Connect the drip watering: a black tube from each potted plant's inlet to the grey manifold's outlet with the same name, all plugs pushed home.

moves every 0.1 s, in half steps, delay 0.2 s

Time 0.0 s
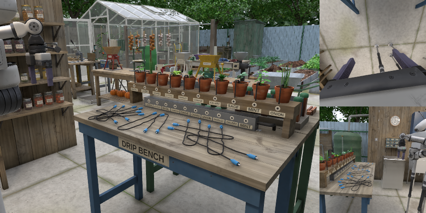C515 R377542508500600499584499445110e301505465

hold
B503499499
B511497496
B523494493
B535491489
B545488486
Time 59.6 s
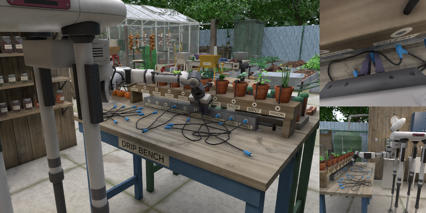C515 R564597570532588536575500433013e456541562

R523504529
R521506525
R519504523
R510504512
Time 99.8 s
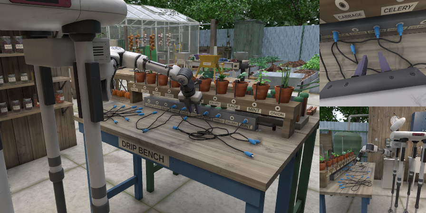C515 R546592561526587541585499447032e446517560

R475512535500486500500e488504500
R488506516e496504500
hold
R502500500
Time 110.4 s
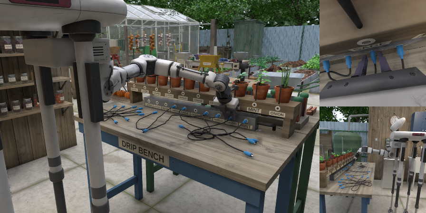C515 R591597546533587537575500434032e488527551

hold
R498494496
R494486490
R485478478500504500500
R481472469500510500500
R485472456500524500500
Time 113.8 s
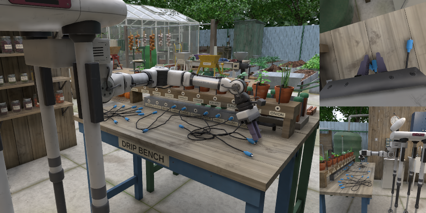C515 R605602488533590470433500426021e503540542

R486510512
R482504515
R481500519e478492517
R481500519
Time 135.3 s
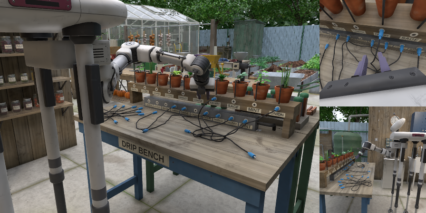C515 R556570545515577562597499477031e470512554

R450564439486434498500e534500487
R461590451488446496500e528514493
R471600463490460496500e522536501
R481582477492474498500e516542506
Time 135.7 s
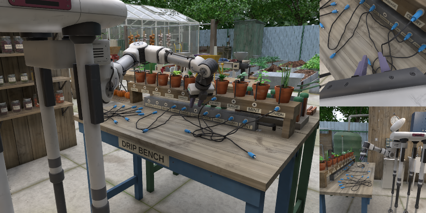C515 R543578531483584552595500531031e479512551

R490552486496486498500
R496524494
hold
hold
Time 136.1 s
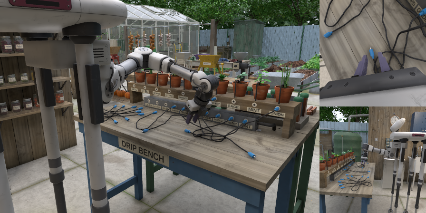C515 R539594526474586544586500550031e483519551

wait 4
R502500500
hold
hold
R500500502
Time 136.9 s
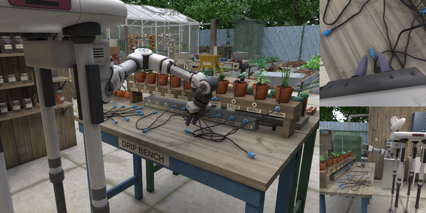C515 R538595526475587543586500551031e483519552

hold
R500502500500498500500
R496514502500496500500
R490526506500492500500
R488540510500490500500
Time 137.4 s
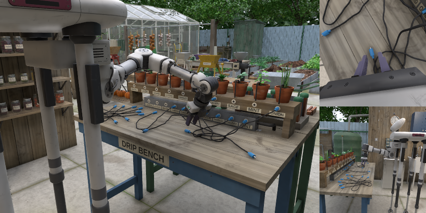C515 R538596526474587543586500552031e483520552

R488546512500492500500
R490538510
R494524506
R498512502
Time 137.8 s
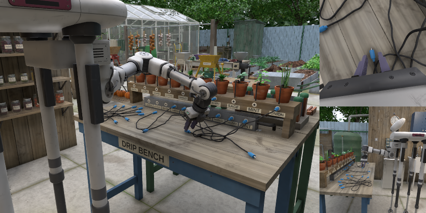C515 R536603528472586542582500557031e482524553

hold
hold
R500500500500500500469
hold
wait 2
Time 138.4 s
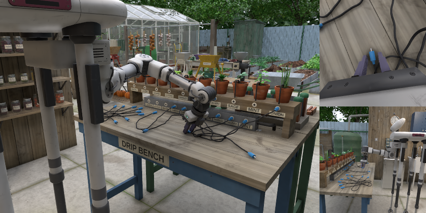C515 R535607528472586541582500557031e482526553

hold
hold
hold
hold
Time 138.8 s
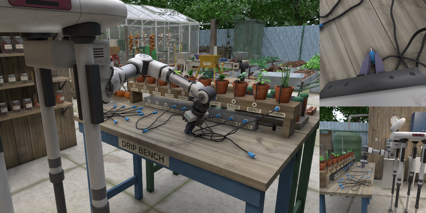C515 R535607528472586541582500557013e482526553

R500492500e500490498
R500480500e494482500
R504458502500504500500e492472498
R508436502500506500500e490462496
R514414502500512502500e490452492
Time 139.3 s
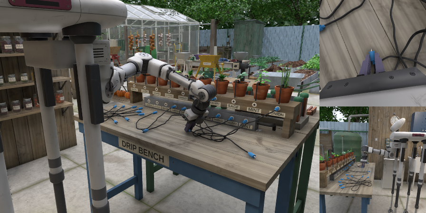C515 R535604528472587541582500557013e482525553

R524398503500520502500e490444488
R536396507500532500500e492446486
R546404509500542500500e492452486
R560428510500552500500e500466486
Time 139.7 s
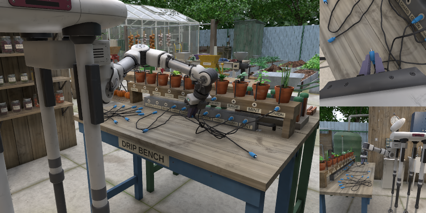C515 R540584529477587544589500546013e480515552

R574452510502562500500e504482490
R584476509502570500500e508498496
R590492511500576500500e504508502
R590500511500578500500
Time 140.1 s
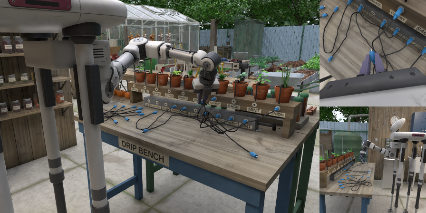C515 R554570531497587550600500506013e479507549

R588502509500576500500e501548518
R582506514500566500500e501556520
R573514520500552498500
R559518526500534498500
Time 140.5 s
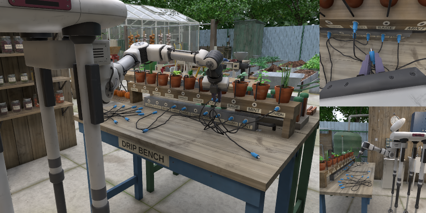C515 R573570533523587544588501452013e480512551

R545522529500520500500
R529520523
R514512516
R506506508
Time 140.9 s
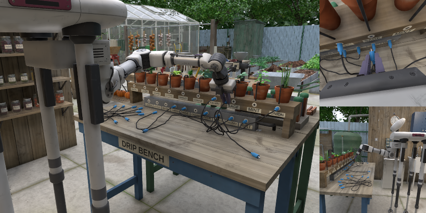C515 R585574539533587537575500434013e482520552

hold
hold
hold
hold
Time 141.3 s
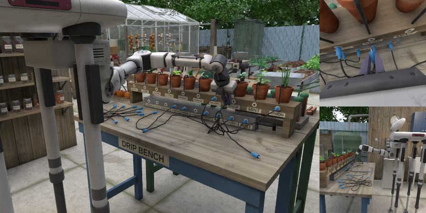C515 R586575540533587537575500434013e483522552

R510500506500500498500
R518500511502500498500e508498496
R520502515e512498494
R520500515502500498500e508500496
R518500515
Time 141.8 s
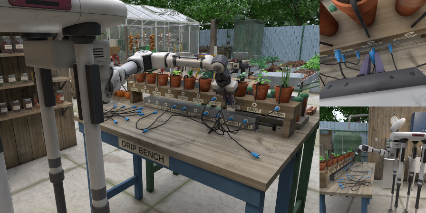C515 R589575542534586538575500434013e484522552

R514500516
R510500514
R510502514
hold
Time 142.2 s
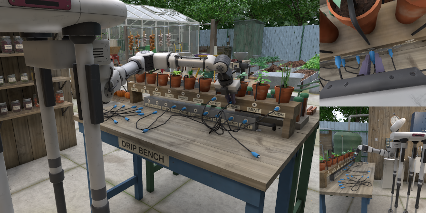C515 R592575544534586538575500433013e486522551

R508502512
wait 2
R512502514
R515504520
R517504522
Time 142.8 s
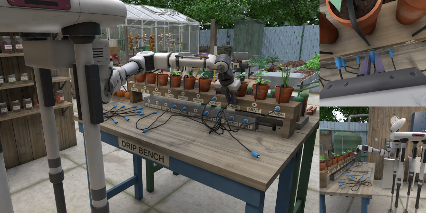C515 R592575545533586538575500433013e487522550

R517504522
hold
hold
R517504520
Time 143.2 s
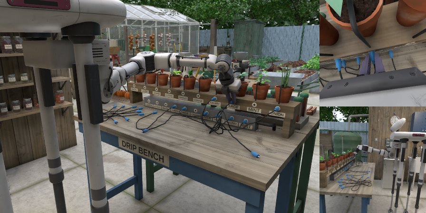C515 R593575546533587537575500433013e487523550

R515504518
R506502510
R500502500
R498502498
hold
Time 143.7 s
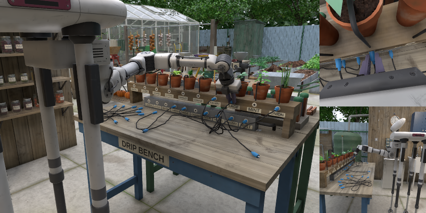C515 R593575546533587538575500433013e487523550

hold
R498500500500500502518
hold
hold
hold
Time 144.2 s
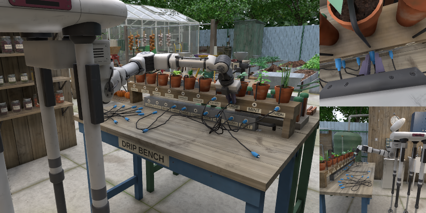C515 R593575546534585539575500433013e487523551

hold
R500500500
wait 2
R496494496
R492486490e492486500
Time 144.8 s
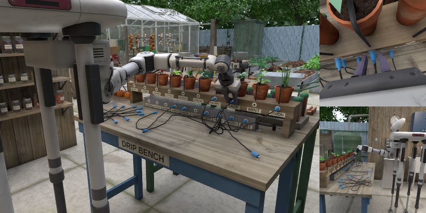C515 R593575545534586539575501433031e487523551

R487478478500504500500e490480500
R483472466500510500500e484478502
R487476450500524500500
R494484436500540500500
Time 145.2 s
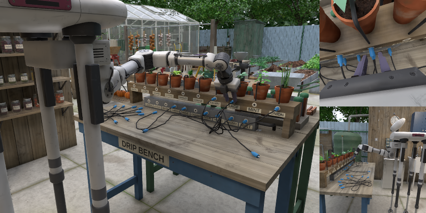C515 R590572542535586538573500432031e485521551

R504496422500558500500
R509504414500568502500e490516508
R511506410498574502500e496520506
R511506408498576502500e500526506
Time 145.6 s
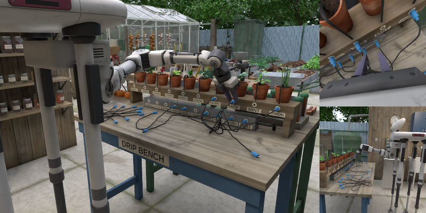C515 R590569527546586524546500411031e482520552

R509506406500576500500e510530502
R507504406500574500500
R505502406500574502500
R505502408500576502500
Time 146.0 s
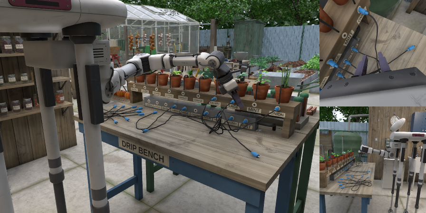C515 R592571507551586496492500400031e482525553

R503512408500576500500e543536481
R501526412500574500500e545538477
R500550418502570500500e549550473
R500572424500564500500e549560469
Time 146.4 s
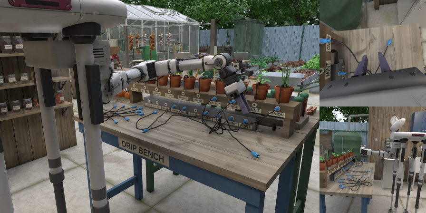C515 R592572487540586470440500420031e490533550

R500584436500554500500e539556471
R499586452500542500500e535552471
R499564468502528500500
R499542480500518500500
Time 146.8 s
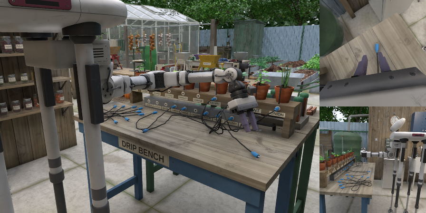C515 R592588472523586455412500453031e500544544

R500520492500508500500
hold
hold
R500498500
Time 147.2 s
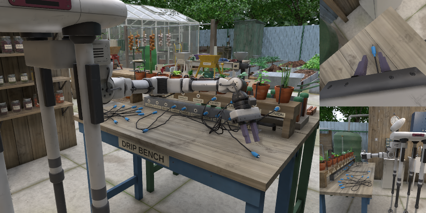C515 R592595468518587453407500464031e503551540

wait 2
R502512492500502500500
R504526484500506500500
R503540480500506500500
R503544480500504500500
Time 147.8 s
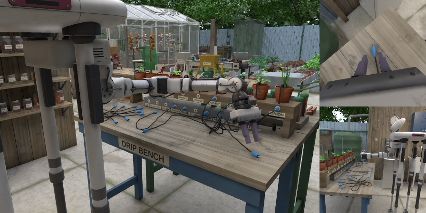C515 R592596468518587453407500464031e503551540

R504538484e508516490
R504526490e506506494
R502512496
hold
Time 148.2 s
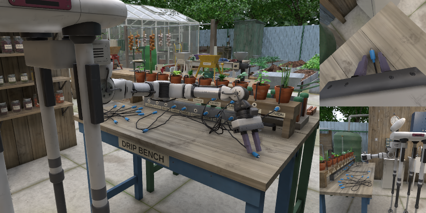C515 R593604464516587453405500467031e505556537

hold
R500500500500500500469
hold
hold
hold
